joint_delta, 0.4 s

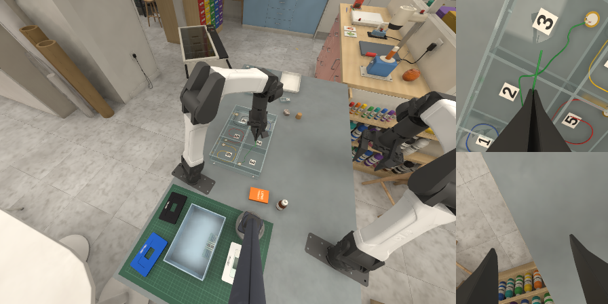R joints 0 27 72 83 88 2, 399 -293 117, -4 3 -100, 4 100 3, 75. L joints 24 17 93 72 84 48, 323 128 94, -6 -8 -99, -40 92 -5, 2. Camera -99 34 632, 47 26 -84, 49 -87 0

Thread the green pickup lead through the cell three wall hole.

L504360663450488886499
